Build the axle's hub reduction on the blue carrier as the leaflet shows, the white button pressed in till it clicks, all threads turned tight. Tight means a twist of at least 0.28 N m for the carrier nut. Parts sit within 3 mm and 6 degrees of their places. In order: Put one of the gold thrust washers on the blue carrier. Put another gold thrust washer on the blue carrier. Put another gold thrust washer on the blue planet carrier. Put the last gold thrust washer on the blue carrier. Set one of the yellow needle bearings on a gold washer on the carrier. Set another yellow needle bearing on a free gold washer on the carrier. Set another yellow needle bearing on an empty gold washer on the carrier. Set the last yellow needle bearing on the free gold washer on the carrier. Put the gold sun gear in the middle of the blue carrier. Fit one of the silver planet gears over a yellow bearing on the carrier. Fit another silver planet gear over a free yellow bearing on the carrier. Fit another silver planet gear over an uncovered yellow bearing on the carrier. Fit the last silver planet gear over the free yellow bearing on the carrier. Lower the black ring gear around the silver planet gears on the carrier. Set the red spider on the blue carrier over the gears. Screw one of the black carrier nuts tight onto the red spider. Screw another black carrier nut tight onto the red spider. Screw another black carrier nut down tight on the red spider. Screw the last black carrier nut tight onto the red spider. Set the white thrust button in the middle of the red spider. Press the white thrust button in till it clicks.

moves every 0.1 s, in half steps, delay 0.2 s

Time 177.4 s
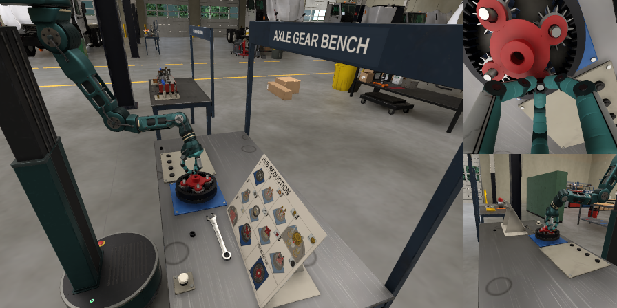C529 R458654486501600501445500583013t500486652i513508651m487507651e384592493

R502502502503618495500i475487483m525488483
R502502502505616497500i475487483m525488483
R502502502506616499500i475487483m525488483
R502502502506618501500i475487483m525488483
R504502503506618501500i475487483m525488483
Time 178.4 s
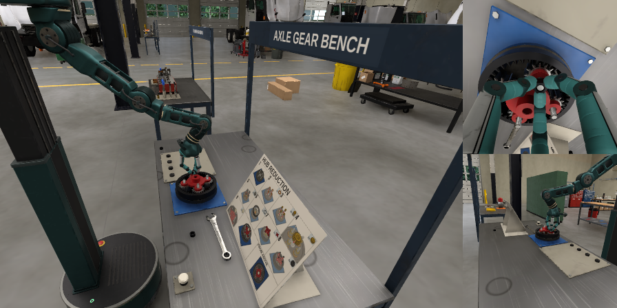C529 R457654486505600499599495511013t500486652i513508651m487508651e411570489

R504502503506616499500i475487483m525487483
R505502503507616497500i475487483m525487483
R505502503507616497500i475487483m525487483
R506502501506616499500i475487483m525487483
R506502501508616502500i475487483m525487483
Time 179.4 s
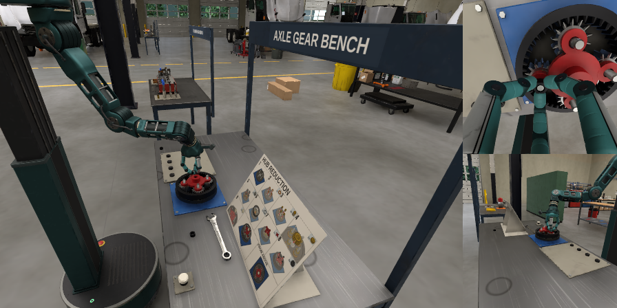C529 R458654486500600500455500411013t500486652i513508651m487508651e385591482

R502502500500606498500i475487483m525487483
R502502500500580498500t500510495i487493493m514493493
R502500502500540498500t500499500i499500500m501500500
R500498502500498500500i501500500m499500500
R500494502500466500500t500499500i501500500m499501500
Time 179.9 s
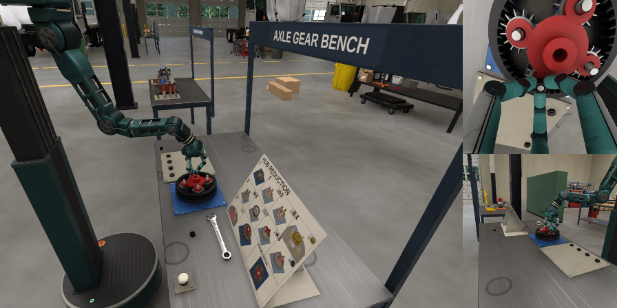C529 R458654486500600500401500487014t500486652i514508652m487508652e375596487

R500492500500438500500t500499499i501501499m498501499
R500494500500412500500t500498499i501501499m498501499
R500498500500394500500t500497499i502501499m497502499
R500500500498386498500m498501500
R502500498499380496500t500499500
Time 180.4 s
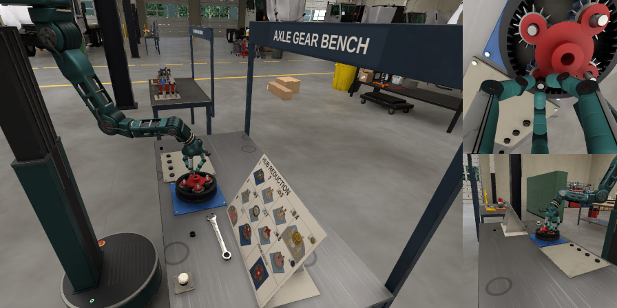C529 R458653486499600500414499448020t500483652i517510652m484509651e377594485

R502500498499380494500t500498501
R502498500499380496500i500500501m499500501
R502498500496380497500t500498501i501500501
R502498500496380499500
R500500500496380501500
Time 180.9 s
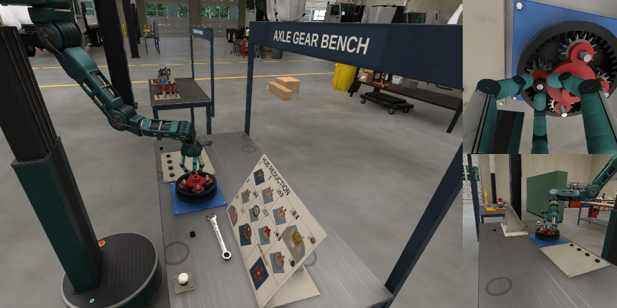C529 R458653486504600500518499402025t500480652i518510652m482510652e396583480

R500500500494380501500
R500500502494382501500
R500498502496382501500
R502498502496380501500m498501501
R502500502494380499500
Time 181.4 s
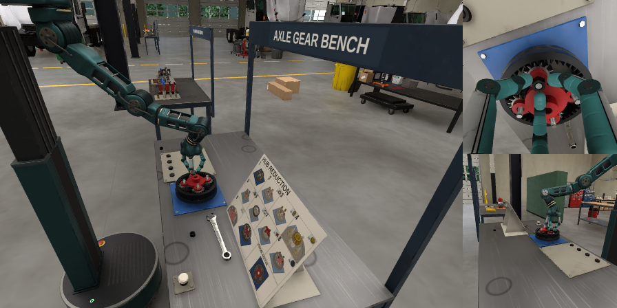C529 R458653486504600500596496472025t500479652i518511652m483510652e412569486

R500502502494380499500
R498502500494380501500
R500500500494382501500
R498500502494382501500
R498500502496380501500
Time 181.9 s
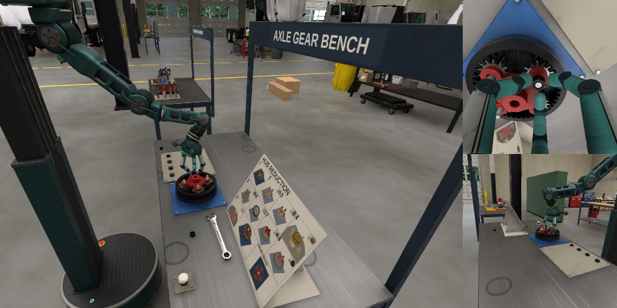C529 R458653486504600500567497574027t500479652i518511652m481511653e402579494

R498500500495380503500
R498500498497382504500
R498502500499380504500
R498502500499380504500
R500502500498384502500
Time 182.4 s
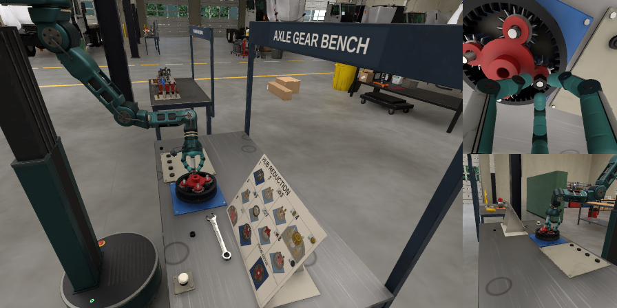C529 R458653486502600501474500597027t500479652i518511652m481511653e387590494

R500504500500390498500
R500506498500402498500t500502500i499499500m502499500
R501504496500438498500t500505500i496498500m505497500
R500502498500476500500
Rt500505500i496498500m505497500
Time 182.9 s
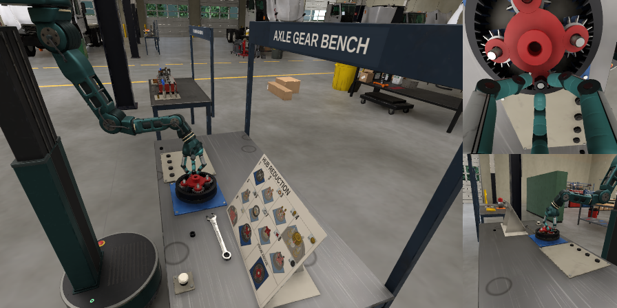C529 R458654486500600500402500521025t500480652i518510652m482511653e375596489

R500500500500500500500t500505500i501500500m503499500
R500500500t500505500m500500499
Rt500503498i494496497m507496496
Rt500510494i483490491m516491490
Rt500514492i478488488m521488488
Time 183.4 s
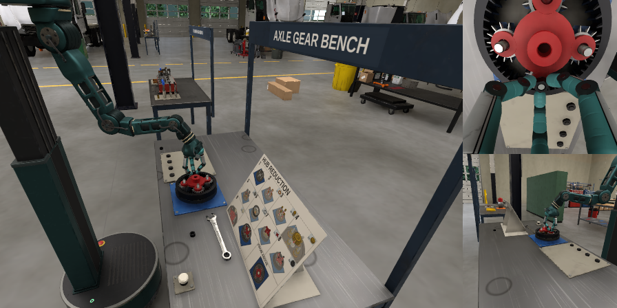C529 R458654486500600500401500516018t500486653i517510652m485509653e375596489

Ri480489489
hold
Rt500514492i481489488m520489488
Ri480489488
Rt500515491i479488487m521489487
Rt500515492m521488487
Rm522488486
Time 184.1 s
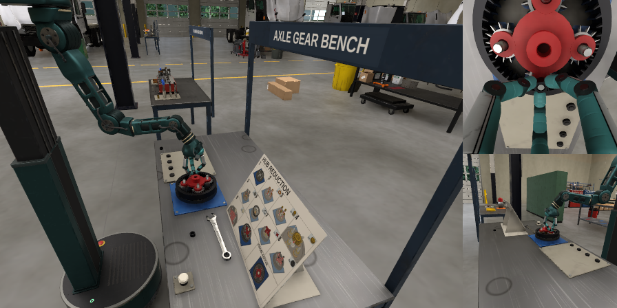C529 R458654486500600500401500516014t500486652i514508652m487508652e375596489

Rt500516491i478488486m522488486
Rm523488485
Ri477487485m523487485
Rt500517491m524487485
Rt500517490i476487484m524487484
R500498500500518500500t500518490i475486484m525487484
R500498500500558500500i475486483m525486483
R500500500500590500500t500519489i475486483
R500500502500606500500i475486483m526486482
R500500502500612498500
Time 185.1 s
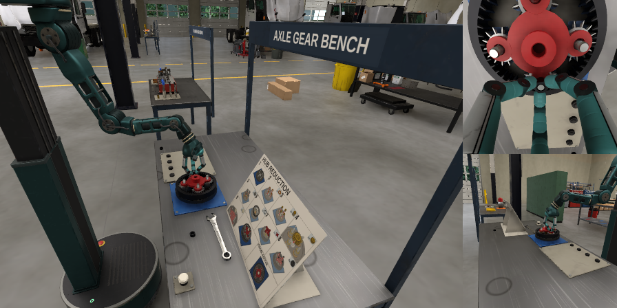C529 R458654486500600500410499543014t500486651i514508652m487507652e377595491

R500500502501616496500
R499498504501616494500
R501500504503616495500
R501500504505616497500
R503498505506616499500
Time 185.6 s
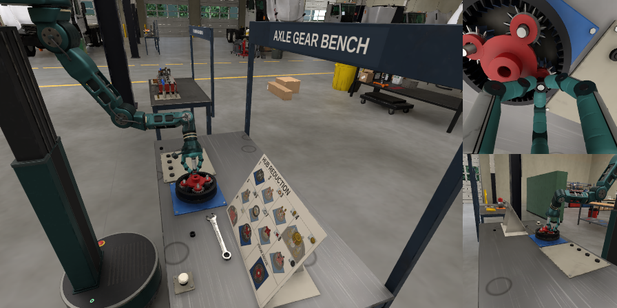C529 R458654486504600500492500600013t500486651i514508652m487507652e391587495

R503500505506616499500
R503500505506616499500
R505498505508614500500
R505498505508614500500
R505498505508616500500
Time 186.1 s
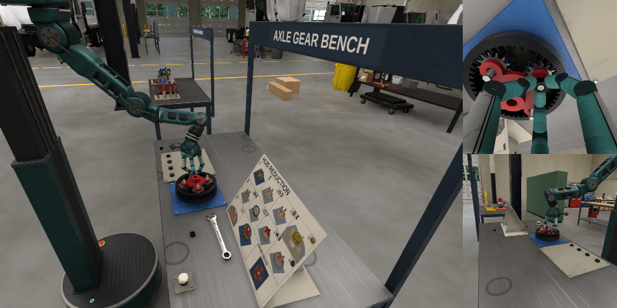C529 R457654485506600499584496555013t500486651i514508652m487507652e408573492

R505498503511616498500
R507498504511616498500
R505500503509616498500m525487483
R505500503509618498500
R506498501509616496500
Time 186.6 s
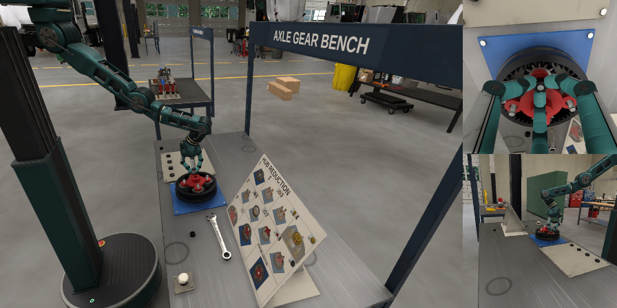C529 R457654486504600498588495453013t500486652i514508652m487507652e408574483

R506498501509616496500
R506498501509616498500
R506498501506618501500
R506498501505618503500
R506498501504616501500
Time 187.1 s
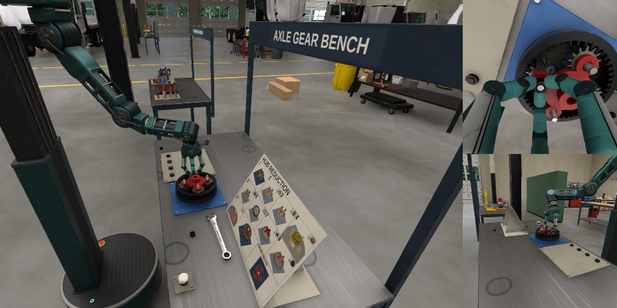C529 R457654486503600499501499400013t500486652i514508652m487507652e390588481

R504498501502614500500
R502500500500614500500
R502502498502610500500
R502500500502602498500t500517490i479488486m522488485
R502498500500568498500t500507497i491495495m510494495
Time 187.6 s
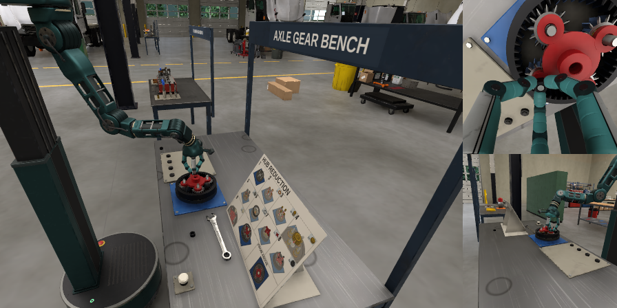C529 R458654486499600499413499451013t500486651i514508652m487507652e377595486

R502496500t500499500i500500501m500500501
R502494500500486498500i501500500m499501500
R502490500500458500500t500498500i501501500m499501500
R500492500500428502500t500498500i501501499m499501499
R498498500500404502500t500496500i503501499m498501499
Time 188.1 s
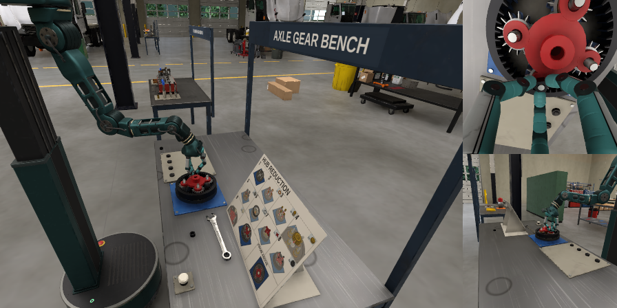C529 R458654486501600500402501479018t500485652i516509653m485509653e375595487

R498502500502392500500m498501499
R500500500500384498500i501500500
R502500498499380496500t500499500m498501500
R500500498499380496500t500498500
R500500500499380496500i501500500
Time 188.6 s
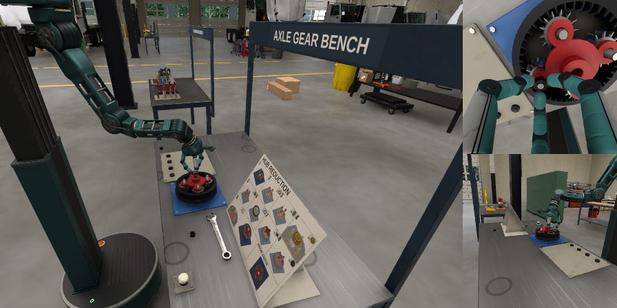C529 R458653486501600499459500409023t500481652i518510652m483510652e387590481

R502498500496380497500
R502498500494380499500t500499501
R500500502494380501500t500499501i501500501
R500500502496382501500
R502498502496382501500
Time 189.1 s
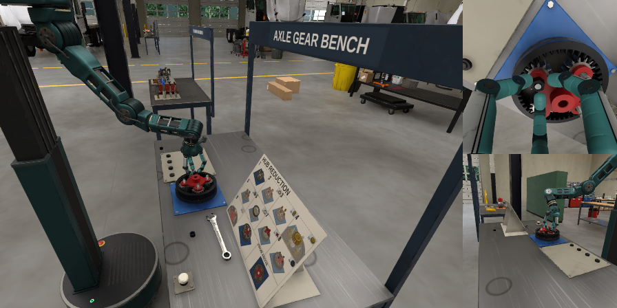C529 R458653486505600499564496423026t500479652i518511652m482511652e405576482

R500498502494380501500
R500500502494380501500m498501501
R500500502494380501500
R500500502494380501500
R498500502494382499500
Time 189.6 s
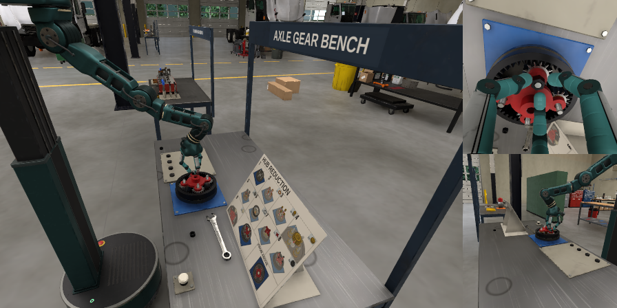C529 R458653486505600500597495523027t500478653i519511653m481511652e410571490

R498500500494380499500
R498502500494380501500
R500500500495382503500
R500500500497382504500
R498500500497380504500
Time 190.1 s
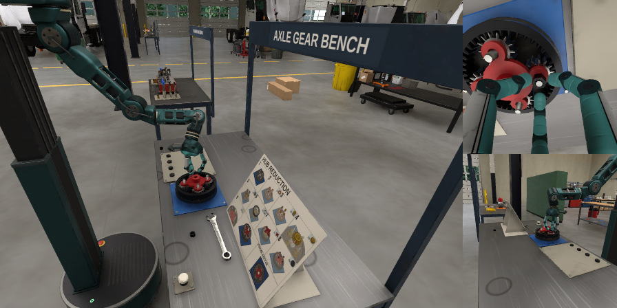C529 R458653486504600501522499598027t500478653i519511653m481511653e394586495

R498502500497380504500
R498502500498380502500
R498502498500386500500
R498504498500394500500
R500506498500410498500t500505500i496498500m504498500
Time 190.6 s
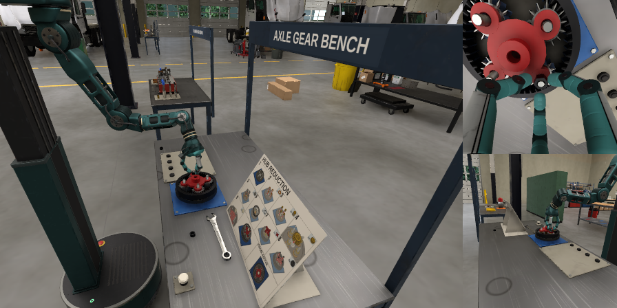C529 R458653486500600500430500571027t500478653i519511653m481511653e380593492

R502506500500448498500t500506500i495497500m505497500
R500506500t500506500i495497500
Rt500506499i499499499m505497499
Rt500506500m501499500
Rt500506497i490494495m508495496
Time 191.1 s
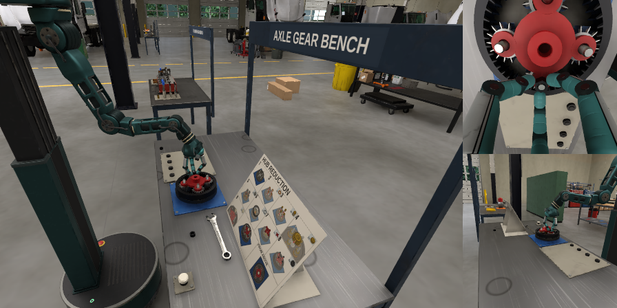C529 R458654486500600500401500516019t500484653i517510654m485509653e375596489

Rt500512493i480488489m517490490
R498502500500512500500t500516490i475486485m522488486
R498500500500550502500t500514492i478487487m519489488
R498500502500584502500i477487487m520489488
R498500502500604500500t500516491i475486484m523487485
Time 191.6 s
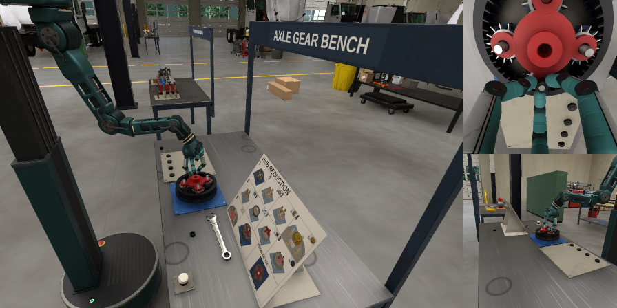C529 R458654486500600501403500524015t500487652i516509652m486508652e376595490

R498500502500612498500t500518490i473485482m525486483
R497500504499616496500t500519489i472484481m526486482
R497500504501618496500m526486482
R499500506503616495500m526486482
R499500506503616495500
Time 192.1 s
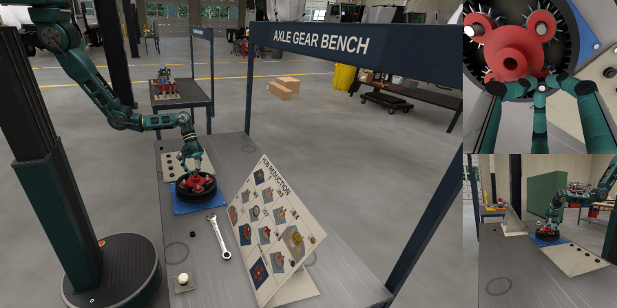C529 R458655485502600500467500594014t500487652i516509652m487508652e387590494

R501500506505616497500
R503500507506616499500
R505498507506616501500
R505498507508616502500i472485482m526486482
R507498507508616500500i472485482m526486482
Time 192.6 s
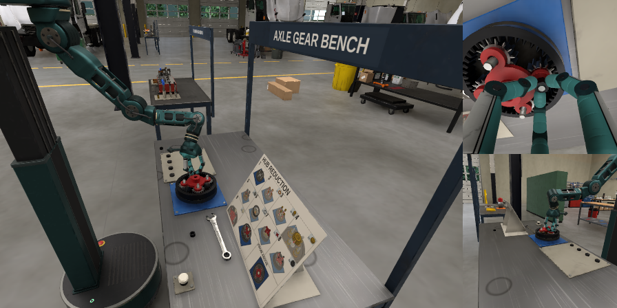C529 R458655485506600500558497581014t500487652i515509652m487508652e401580494

R507498507508616500500i472485482m526486482
R507498505506616499500i472485482m526487482
R507500504506618499500i474486483m526487482
R506502501509618498500t500521488i476487484m525487482
R504502501511616496500i477487484m525487482
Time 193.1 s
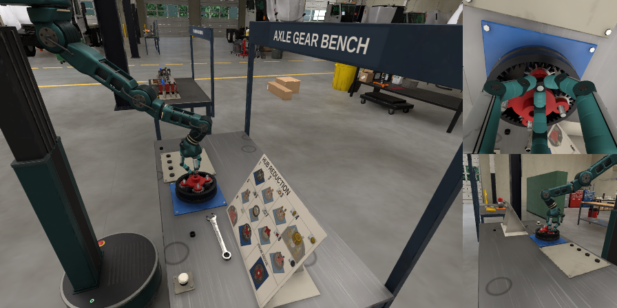C529 R458654486505600498597494478013t500485652i512507652m487507652e411570485

R504500501511616496500
R504500501509616498500
R505500503508616500500
R505500503506616501500
R504500501505616503500
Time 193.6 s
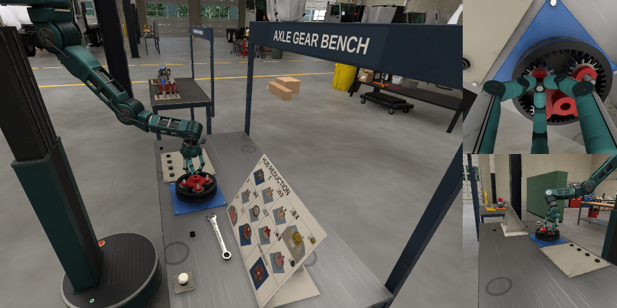C529 R458655486505600499526498404013t500485652i513507652m487507651e394585480

R504500501503616505500
R504500503502616502500
R502502502502616502500
R500502500502610500500
R500502502502604498500i478487485
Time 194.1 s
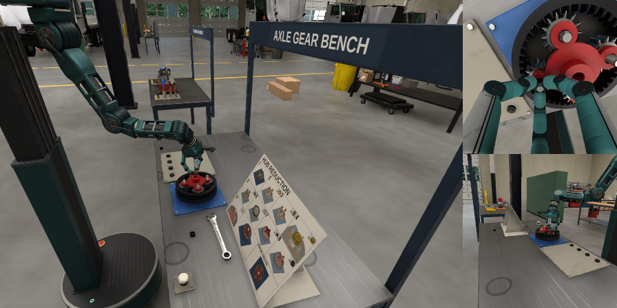C529 R458654486500600498428499431013t500486652i512507652m486508652e379594484

R502500502502576498500t500510495i489494494m513492493
R502498502502536498500t500499500i499500500m500500501
Ri501500500m499501500
Rt500498500i501500500m498501500
Ri501500499m498501499
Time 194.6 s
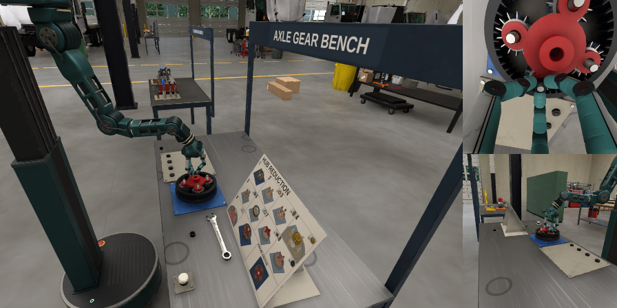C529 R458654486501600500401501489016t500485652i514508653m485509653e374596487

Rt500497500i501501499m497502500
Rt500495500i503502499m497502500
Rm498501500
Rt500497500
hold
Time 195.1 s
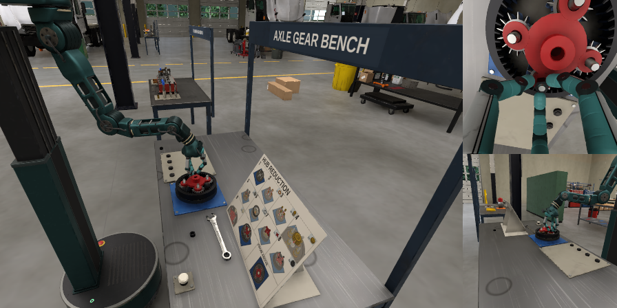C529 R458654486500600500401500489024t500481652i518510652m482511652e374596487

R500496500500486500500
R500490500500462500500
R500490498500434500500
R498496498500410502500
R500500498498394500500
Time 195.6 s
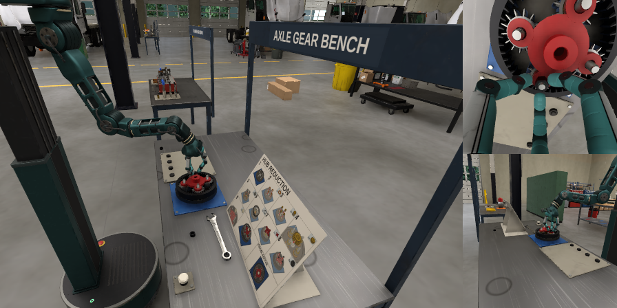C529 R458653486500600500405500470027t500479652i519511652m481511652e376595486

R502500500498386498500
R502500500499380496500i501500501
R502498498499380496500
R502498498499380496500
R500500500496380497500
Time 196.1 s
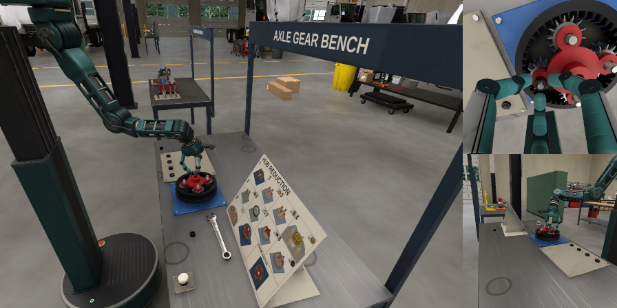C529 R458653486502600499465499406027t500479652i519511652m481511652e386590482

R500500502496380499500
R500500502496380501500
R502498500494382501500
R502498502494380501500
R500498502496380501500
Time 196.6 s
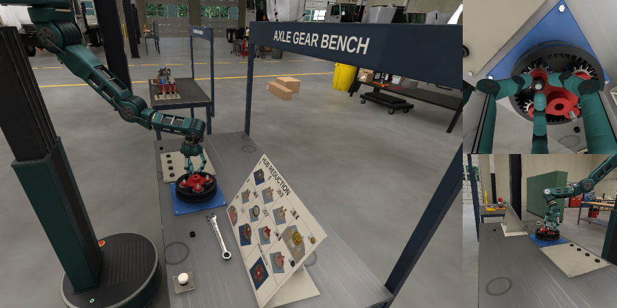C529 R458653486505600500576496435027t500479652i519511652m481511652e408574483

R500500502496382501500
R500500502494380501500
R500500500494380499500
R500500500494382499500
R498500502494380499500
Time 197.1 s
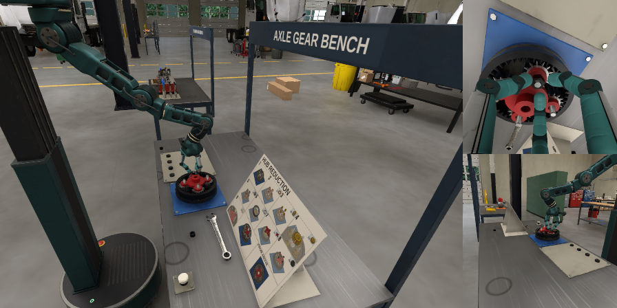C529 R458653486504600500592496540027t500479652i519511652m482511652e408573492

R498500502494380501500
R498502500493380503500
R500502500495382503500
R498502500497382504500
R498500500499380504500
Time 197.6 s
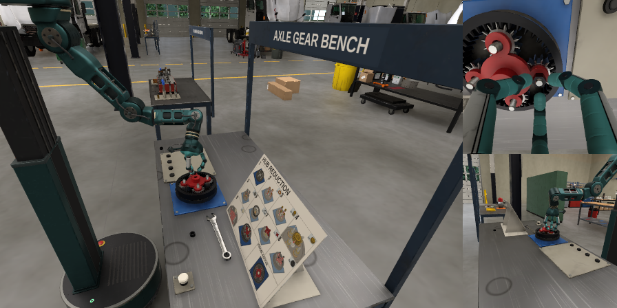C529 R458653486503600500504500600027t500479652i519511652m482511652e391588495

R498500500499380504500
R498502498500384500500
R498504498500392498500
R500506498500404498500t500502500i498499500m502499500
R502508498498442498500t500504500i496498500m503498500
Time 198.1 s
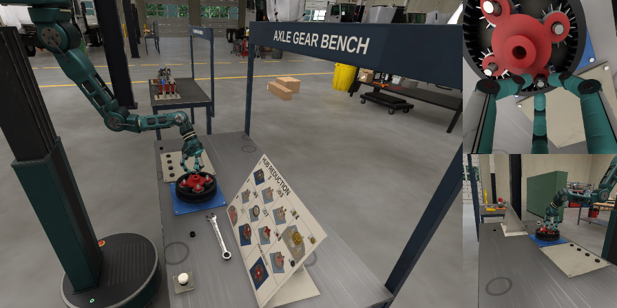C529 R458653486499600501413499550027t500479652i519511652m482511652e376595490

R500508500498480500500t500504500i496497500
R498506500500496500500t500504500i498499500m504498500
Rt500504500i500500499m504498500
Rt500504500i500500499m499500500
Rt500501500i497498499m501499499
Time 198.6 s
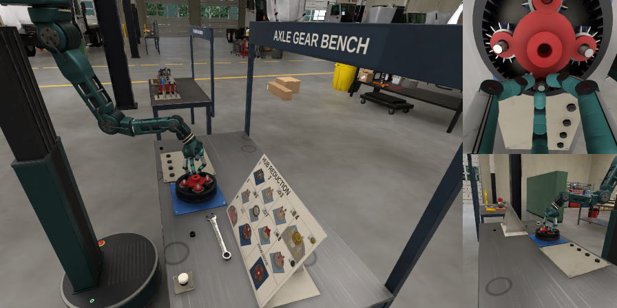C529 R458655486500600500401500516020t500483652i517510653m484509652e374596489

R500502500t500507496i487492494m511494494
Rt500515491i478487487m521488487
R500500502500522500500t500521487i471484480m528484480
R500500502500562502500t500521487i470483479m529484479
R498500502500592502500t500522487i469483478m530483478
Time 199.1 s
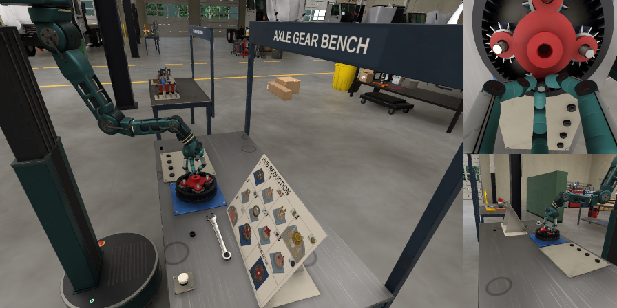C529 R458655486500600500402500522015t500487651i515509652m486508651e375596489

R498500502500608498500t500525484i466481473m533481474
R500500502501614496500t500528481i463479469m536480469
R500498502501616496500t500530479i462478466m537479466
R499498504501616496500
R501498504503616495500
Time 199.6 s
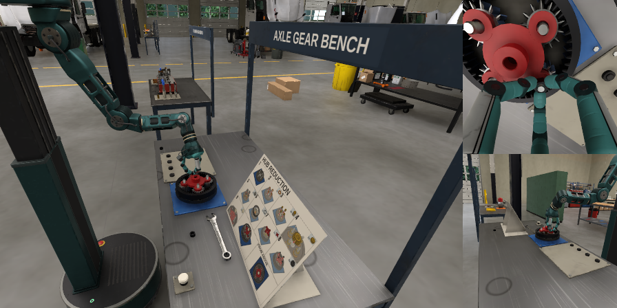C529 R458655486502600501463500593013t500487651i514508651m487507651e385591494

R501498504505616495500
R503498505505616497500
R503498505506616499500
R505498505506616499500
R505498505508616500500
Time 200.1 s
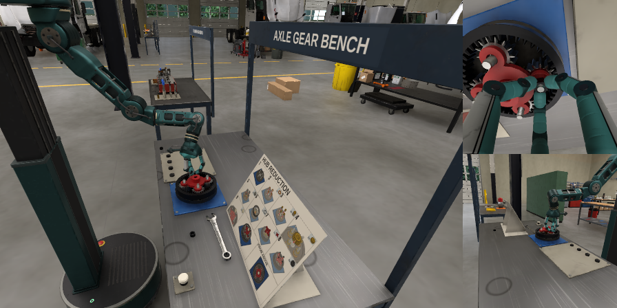C529 R458655486506600500564496577013t500487651i514508651m487507651e402579494

R505498503508616500500
R505498503508616500500
R505498503509616498500
R504502501509618498500t500532478i465480469m536479467
R502504500513618498500
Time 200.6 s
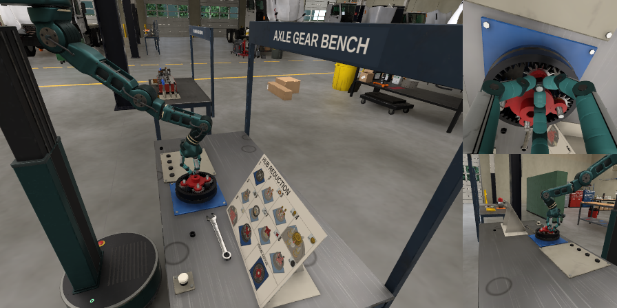C529 R458655486506600498598494482012t500484652i512507651m488507651e411570486

R502504500513618498500t500533476i467480470m536479467
R504502501513618498500
R504500503511616498500
R504500503508616500500
R504500503507616504500i467480470m536478467
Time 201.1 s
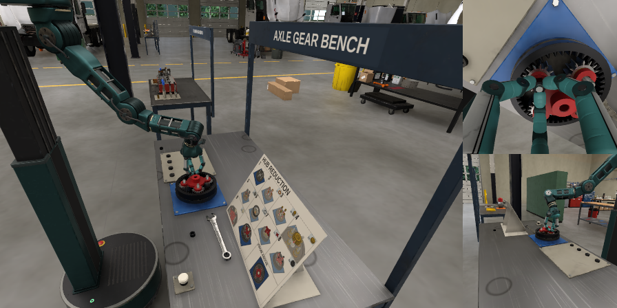C529 R458655486505600498530497405012t500485651i512507651m487507651e397583480

R504500503505616503500i467480470m535478467
R504500503504616503500i467480470m535478467
R502502502502616502500t500532477i467480470m536477467
R500506502502614502500t500530479i467480470m538476464
R500512502502608500500t500524484i467481469m536479468
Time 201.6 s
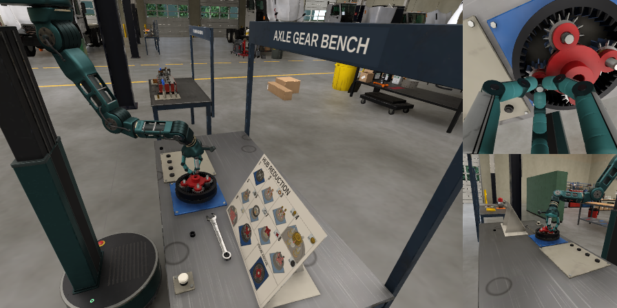C529 R458654486500600499431500428006t500492648i510506649m488507650e381593483

R499512504500600500500m535480468
R501510504500564500500t500517489i474485478m529483477
R501510504500524500500t500502499i491495494m511494493
Rt500489504i507504502m495503501
Rt500486504i510506503m492504502
